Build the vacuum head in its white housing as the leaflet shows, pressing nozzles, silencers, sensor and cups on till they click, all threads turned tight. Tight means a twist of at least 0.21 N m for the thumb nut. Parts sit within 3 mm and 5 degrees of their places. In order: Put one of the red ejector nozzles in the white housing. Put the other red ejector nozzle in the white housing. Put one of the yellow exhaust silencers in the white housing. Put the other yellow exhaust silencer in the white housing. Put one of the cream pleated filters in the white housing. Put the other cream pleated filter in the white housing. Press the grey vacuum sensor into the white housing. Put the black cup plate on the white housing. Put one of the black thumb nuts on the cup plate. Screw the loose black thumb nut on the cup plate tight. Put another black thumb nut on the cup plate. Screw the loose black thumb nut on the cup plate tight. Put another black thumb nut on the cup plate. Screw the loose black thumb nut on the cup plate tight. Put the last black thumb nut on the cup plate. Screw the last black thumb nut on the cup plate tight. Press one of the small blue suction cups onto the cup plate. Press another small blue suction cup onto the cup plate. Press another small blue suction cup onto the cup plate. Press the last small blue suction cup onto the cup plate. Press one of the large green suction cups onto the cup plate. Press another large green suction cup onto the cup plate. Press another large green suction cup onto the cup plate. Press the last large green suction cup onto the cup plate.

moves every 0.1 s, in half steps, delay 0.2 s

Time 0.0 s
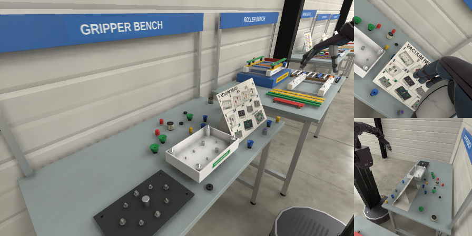C528 R627539417500600500433500574081t513490603i518589604m503590605r489590602l476588586e691478445

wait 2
Ri501500500r500491501l500498501
Rm501500500r500464495l502480506
Ri502500500m502500500r502446473l505455497
Rr502455456l506448474
Rl504466460
Rr501496480l502488467
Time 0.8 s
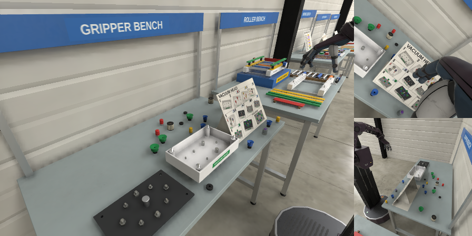C528 R627539417500600500433500574081t513490603i519589604m505590605r490544589l479555590e691478445

Rl500499487
Rr500501496l500500496
R499500503r500501496l500501498
R494502517r500500498l501500499
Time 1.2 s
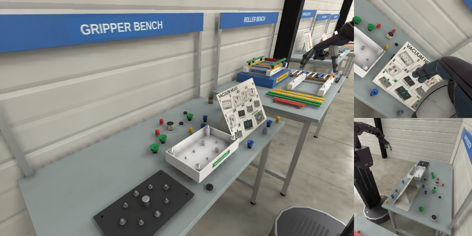C528 R627539417500600500433500574081t513489603i520589604m505590605r492533559l482532552e691478445

R484508542501500502500r500500499l500500499e489508538
R474516574503500503500e481514565
R467530600504498505500e477524587
R466548617504498505500e475538605
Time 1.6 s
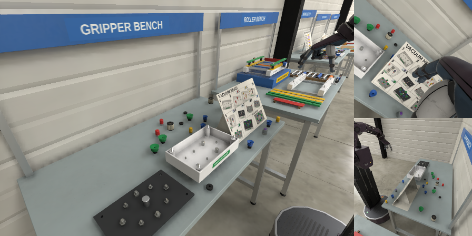C528 R625540421500600500433500574081t513489603i520589604m505590605r492533556l482532551e690479449

R471568628503496503500e474554619
R478590630505496502500e476570624
R488612624504494500500e480588625
R504628607502492499500e488600617
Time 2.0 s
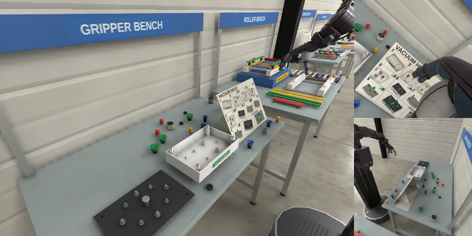C528 R619549444497600503432496573081t513489603i520589604m505590605r492534556l482532550e685486470

R517634586499490498500e496604604
R528630564497488497500e503604588
R535618543497488497500e509598571
R536598523497490497500e511584553
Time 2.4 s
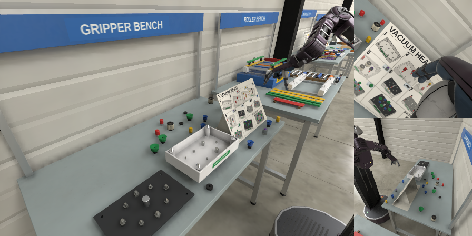C528 R619574467498600504428496569081t513489603i520589604m505590605r492534556l482532550e682506494

R529574510497494497500e509564535
R518544504497496499500e508538521
R508520499e503518508
Re501506504
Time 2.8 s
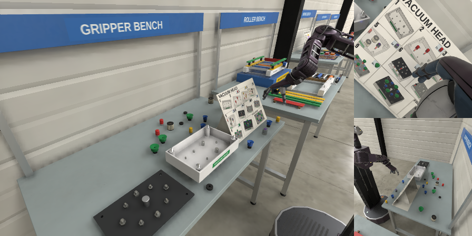C528 R625595474500600501423500564081t513489603i520589604m505590605r492534556l482532550e684523506

hold
R501498497
hold
Rt500509501i500488501m500491500
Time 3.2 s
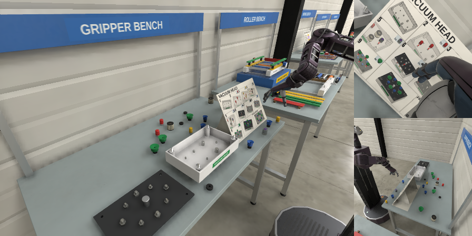C528 R627598474500600500422500563081t513489603i520589604m505590605r492534556l482532550e685526507

Rt500512501i500485501m500488500e498490494
R500498496t500512501i500487500m500488500
Rt500512500i500489500m500488500
Rt500510500i500495500m500489500
Rt500506500i500495500m500495500
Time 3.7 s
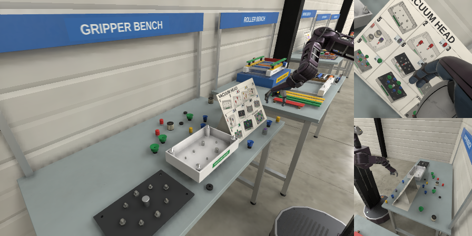C528 R627598474500600500422500563059t513503605i520573605m505576605r492534556l482532550e685525506

Ri500499500
Rt501515498i500492499m500494498r500500498l501501499
Rt500503500i500498500m500498500r500500499l501500500
Rt500499500i500501500
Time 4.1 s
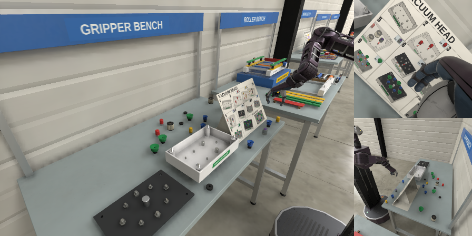C528 R627598474500600500422500563048t513509605i520569605m505570605r492534556l482532550e685525506

R499498496r500500501
Ri500502500
Rt500499500
R500500496
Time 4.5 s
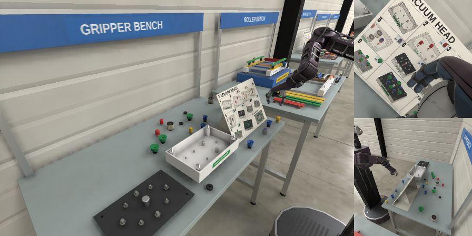C528 R627598474500600500422500563045t513511604i520568605m505568605r492534555l482532550e685525506

hold
hold
B501500503
B504500509
B508500517
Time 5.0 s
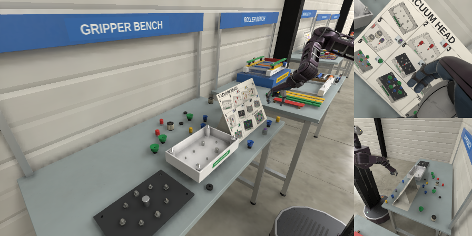C528 R627598474500600500422500563045t513511604i520568605m505568605r492534556l483532550e684524506

B511500525
B514500532
B517500539
B520501546
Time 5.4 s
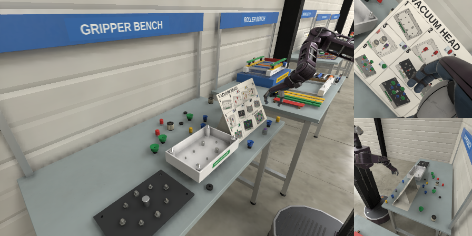C528 R622597472500600500419500559045t513511604i520568605m505568605r492534556l483532550e678524507

B523501552
R498500498 B525501558
B527501564
B530501568
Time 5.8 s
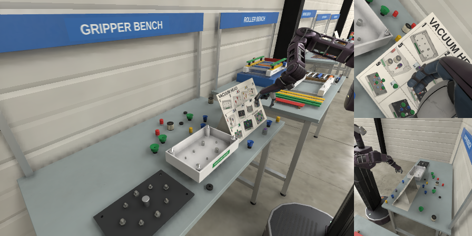C528 R605598464500600500411500546045t513511604i520568605m505568605r492534556l483532550e651524507

B532501572
B533502576
B534502579
B535502581
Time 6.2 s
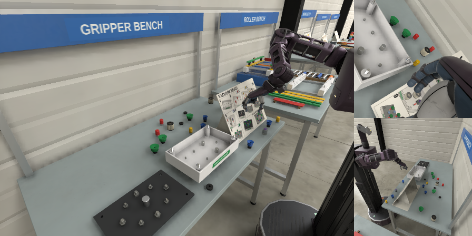C528 R588597452500600500404500528045t513511604i520568605m505568605r492534556l483532550e629524504

B536502582
B536503582
B536503582
B535502582
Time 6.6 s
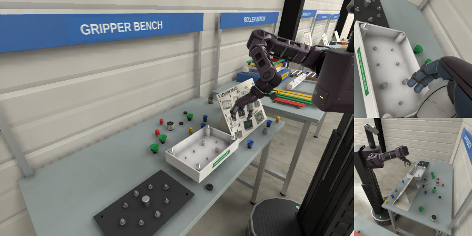C528 R569598431500600500400500504045t513511604i520568605m505568605r492534556l483532550e596524491

B534502580
B534502577
B533502575
B531501572
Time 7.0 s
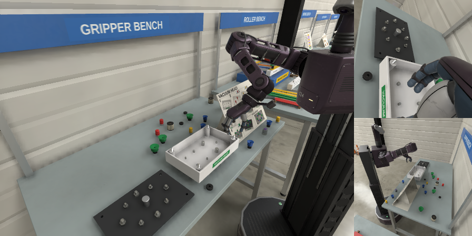C528 R555598406500600500402500479045t513511604i520568605m505568605r492534556l483532550e566524471

B529501567
B527501562
B524501556
B521501550
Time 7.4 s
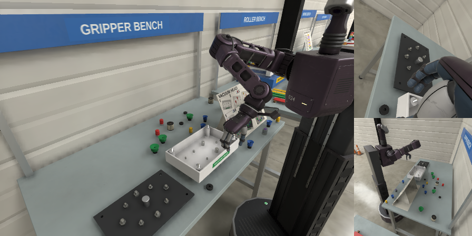C528 R549598381500600500409500458045t513511604i520568605m505568605r492534556l483532550e545524447

B519501544
B516500537
B513500530
B510500522
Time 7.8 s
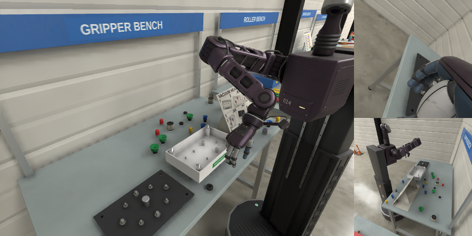C528 R548598363500600500417500445045t513511604i520568605m505568605r492534556l483532550e534524428

B507500514
B503500507
hold
hold
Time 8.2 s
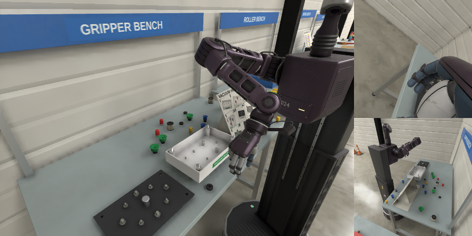C528 R548598354500600500421500439045t513511604i520568605m505568605r492534556l483532550e529524418

hold
hold
R487506520500504500500e495494518
R472510545500510500500e493482533
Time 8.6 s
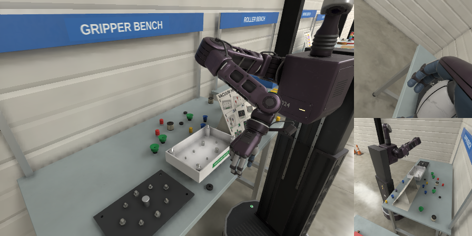C528 R549597354500600500421500438045t513511604i520568605m505568605r492534556l483532550e530524418

R455514570500514500500e485484558
R445518584502518499500e478498576
R440520590502520499500e476510587
R439520590500520500500e481514591
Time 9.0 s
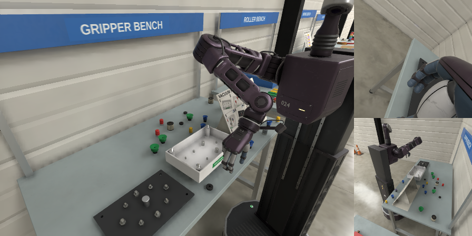C528 R543599362500600500418500443045t513511604i520568605m505568605r492534556l483532550e528522424

R442520591501520502500e484518596
R442520591501520502500e490526602
R443520592501520502500
R443518592500520500500
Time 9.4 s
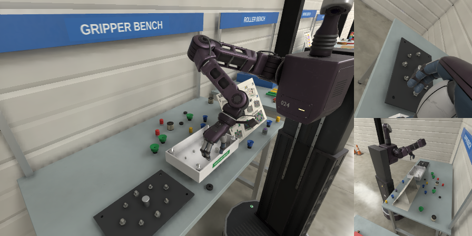C528 R530604382500600500410500456045t513511604i520568605m505568605r492534556l483532550e524525444

R447516595500520500500
R451516597501520502500e524536613
R458514600503520501500e535554618
R459512601503520501500e547560620
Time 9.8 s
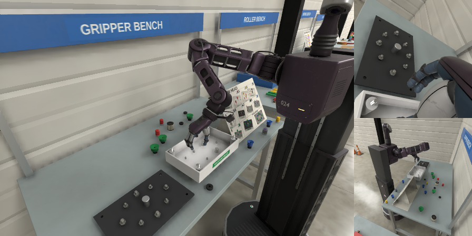C528 R518608401501600499405500469045t513511604i520568605m505568605r492534556l483532550e525530466

R460510603501520502500e558552610
R461510605501520502500e565544599
R463510603500520500500e567536588
R463510603500520500500
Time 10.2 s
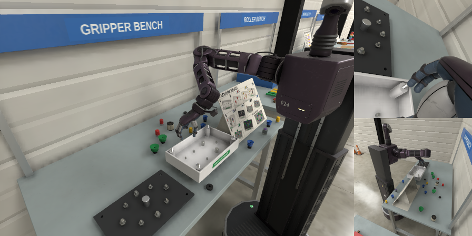C528 R509611423500600500402500482045t513511604i520568605m505568605r492534556l483532550e534541490

R462510602501520502500
R461510605501520502500
R462508602500520500500
R461508605500520500500
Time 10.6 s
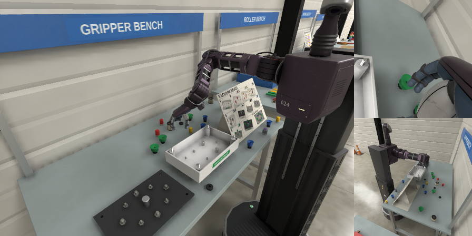C528 R501613445500600500400500497045t513511604i520568605m505568605r492534556l483532550e548547506

R462510602501520502500
R461514605501520502500
R463520601501520502500
R464526598501520502500
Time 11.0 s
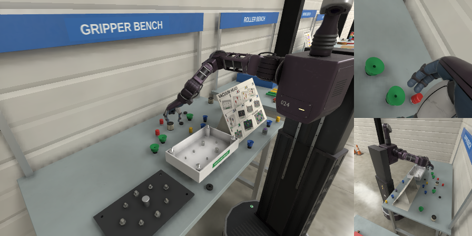C528 R491615469500600500401500513045t513511604i520568605m505568605r492534556l483532550e560550514

R464532598503520501500
R465536600502520499500
R466538597500520500500
R467540599501522502500
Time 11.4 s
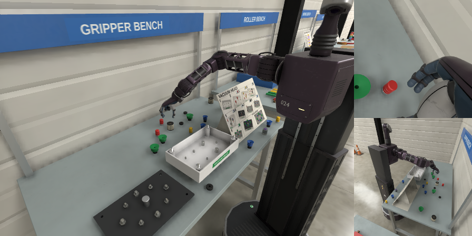C528 R485620488500600500403500525045t513511604i520568605m505568605r492534556l483532550e561550515

R467540596501522502500
R468538593501520502500
R473532580501516502500
R479524562503514501500
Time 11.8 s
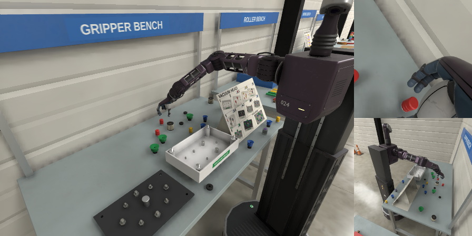C528 R477629509501600499408501539045t513511604i520568605m505568605r492534556l483532550e556550512

R488512532
R497504509
hold
hold
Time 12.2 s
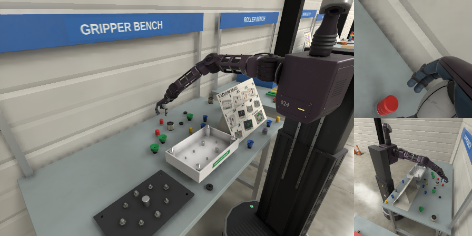C528 R473634522500600500412500548045t513511604i520568605m505568605r492534556l483532550e549552506

hold
hold
hold
R501498494
hold
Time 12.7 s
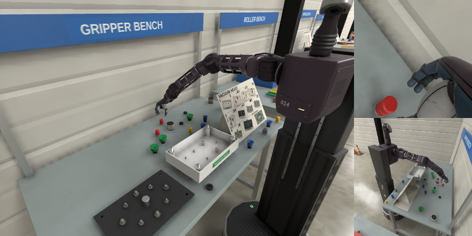C528 R473634523500600500412500548045t513511604i520568605m505568605r492534556l483532550e549552506

R501498494
hold
hold
hold
R498522497t500505500i500495500m500495500
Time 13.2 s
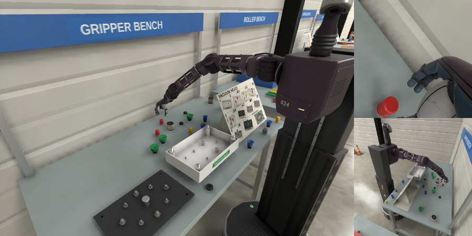C528 R472634522500600500412500548045t513511604i520568605m505568605r492534556l483532550e549552506

R492546496e471534471
R491556494t500505500i500495500m500495500
R497550495t500504500i500495500m500495500
R499532496t500504500i500495500m500495500
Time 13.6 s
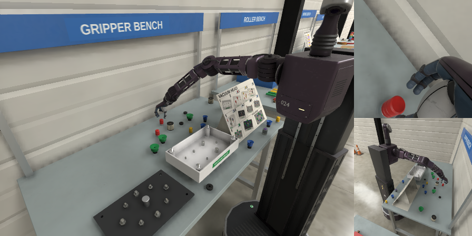C528 R471641522500600500412500548037t513514605i520564605m505564605r492534556l483532550e546555503

R503518498t500504500i500495500m500495500
R503506498t500504500i500495500m500495500
Rt500504500i500495500m500495500
Rt500504500i500495500m500495500
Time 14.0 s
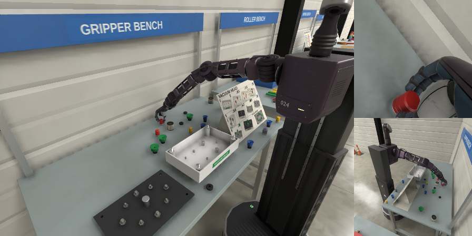C528 R471647522500600500412500548026t513519605i520558605m505558605r492534556l483532550e543561498

Rt499500500i500495500m500495500
Ri500501500m500495500
Rt500505499i500498499m500499499
Rt501511498i499497499m500498499r500500498l500501499
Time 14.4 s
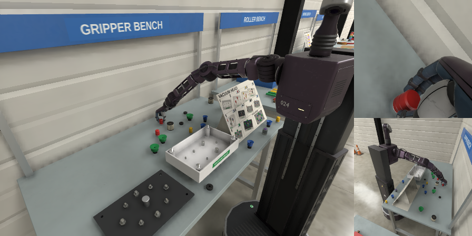C528 R471647522500600500412500548022t512519605i520554606m505553606r492534556l483532550e542561498

R503484493m500499499l500500498
R506460487498496501500i499496499m500497498r500500497
R511440469498488501500i499494499m500496498l501500498
R518428443500476500500t501509498r500500498l501500498
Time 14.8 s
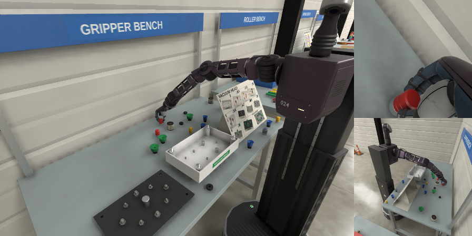C528 R471644521500600500412500547020t513522605i520555606m505554606r492534554l482533549e544558501

R524432420500466500500t501510497i499494498m500495498r500500498
R533444409500460500500t501512497i499493498r500500498l500500498
R540458404499460498500r500500498l500500498
R543466405499460498500r500500498
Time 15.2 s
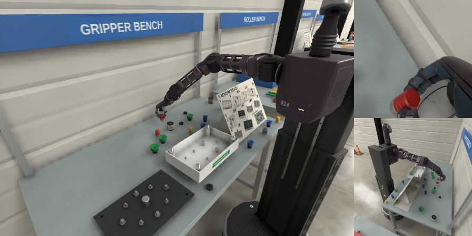C528 R474632509500600500405500530020t513521604i520555606m505553605r492533552l483533547e551552508

R544468404499460498500r500500498l500500498
R544470404499460498500
R546470403499460498500
R544472404499460498500
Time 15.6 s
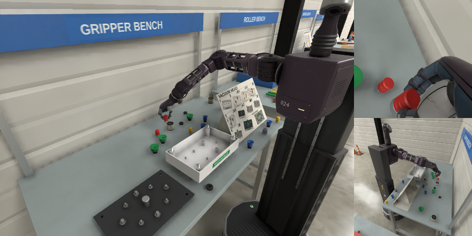C528 R482625490500600501400500503020t513522604i520555606m505553605r492533549l482533545e560549514

R544474404499460498500r500501499l500501499
R546480403499460498500
R546486403499460498500
R546492403499460498500
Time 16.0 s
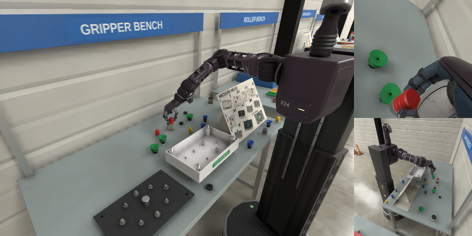C528 R491619470500600501403500475020t513522604i520555606m505553605r492534548l482533544e562548515

R547494400499460498500r499501499l500501500
R545496401499460498500
R544498404499460498500
R546502405499460498500
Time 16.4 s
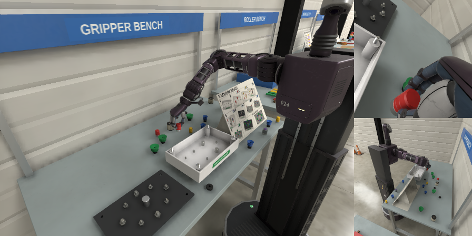C528 R502617448500600501416500445020t513522604i520555606m505553605r491535547l482534543e557549512

R546506403498460501500
R544512404498462501500e446506459
R543516405500462500500
R541514406500460500500
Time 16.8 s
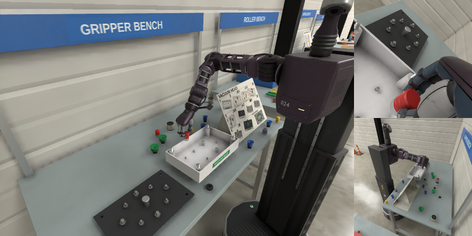C528 R510618431500600500433500426020t513522604i520555606m505553605r491535547l482535543e550551507

R541516413499464498500
R532512429499472498500
R521508452500480500500
R512502478
